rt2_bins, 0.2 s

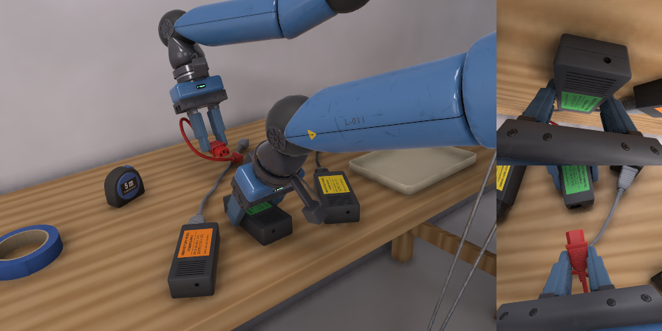R 479 -332 94, -21 32 -92, 85 53 -1, 26. L 409 -195 22, 31 -50 -81, 85 53 0, 62. Base. Camera 379 373 363, 5 -91 -42, -100 -1 -9

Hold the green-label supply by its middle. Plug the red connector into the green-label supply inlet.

0 128 145 102 128 129 128 255 128 128 128 128 128 128 114 128 128 128
